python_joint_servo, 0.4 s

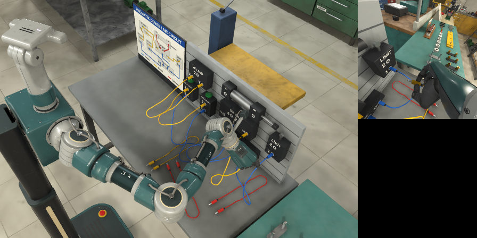R joints 68 69 -67 96 44 -87 120, 590 -447 220, 39 10 -91, 6 -99 -8, 0, tips 18 35 106, 19 56 108, 7 46 62, -10 43 55, -22 42 50. Torso joints 712. Base. Camera -76 -871 1277, 41 53 -74, 79 -61 0
arm.servo_j([1.188, 1.201, -1.169, 1.672, 0.765, -1.518, 2.102])
arm.gripper.move(0.000)
arm.move_thumb(0.018, 0.035, 0.106)
arm.move_index(0.019, 0.056, 0.108)
arm.move_middle(0.007, 0.046, 0.062)
arm.move_ring(-0.010, 0.043, 0.055)
arm.move_little(-0.022, 0.042, 0.050)
torso.move(0.712)
base.move(0.000, 0.000, 0.000)

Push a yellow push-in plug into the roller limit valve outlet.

arm.servo_j([1.236, 1.068, -1.163, 1.408, 0.731, -1.481, 2.019])
arm.move_thumb(0.020, 0.054, 0.095)
arm.move_index(0.023, 0.039, 0.096)
arm.move_middle(0.007, 0.045, 0.063)
